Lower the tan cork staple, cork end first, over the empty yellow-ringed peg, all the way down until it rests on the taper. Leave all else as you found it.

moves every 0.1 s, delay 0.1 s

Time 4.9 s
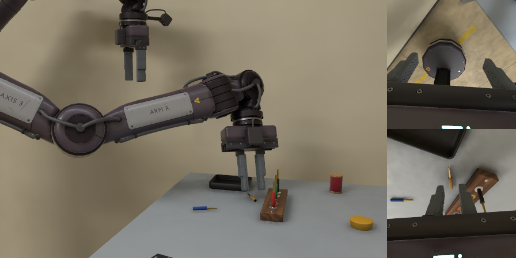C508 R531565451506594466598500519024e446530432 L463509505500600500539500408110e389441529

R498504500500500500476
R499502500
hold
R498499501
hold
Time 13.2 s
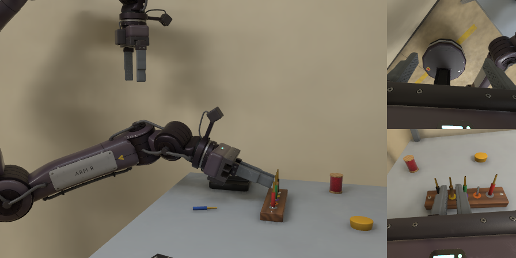C508 R539554445591534478476500403013e408562443 L463509505500600500539500408110e389441529

R487471504e505497503
R489476503
R493484501
R496492501
hold
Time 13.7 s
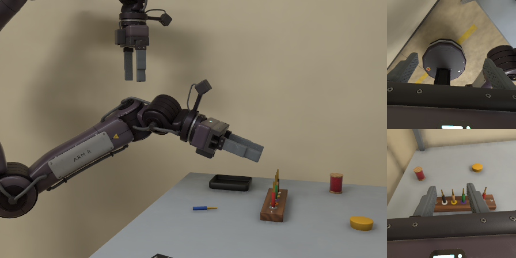C508 R534543447591534478476500403050e409561444 L463509505500600500539500408110e389441529

hold
hold
hold
hold
hold
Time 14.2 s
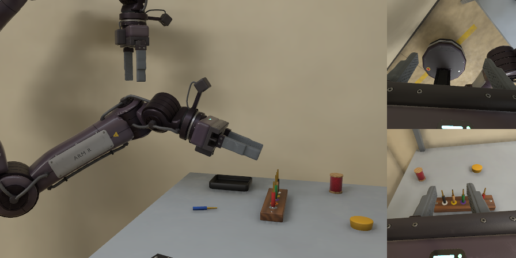C508 R534542447591534478476500403050e409560445 L463509505500600500539500408110e389441529

hold
hold
hold
hold
hold
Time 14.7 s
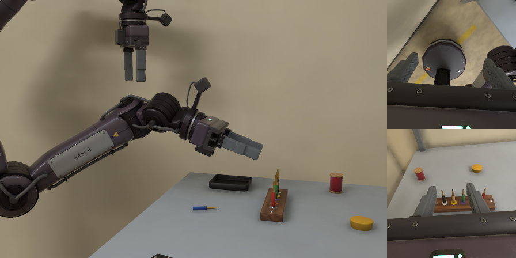C508 R534543447591534478476500403050e409560445 L463509505500600500539500408110e389441529

done
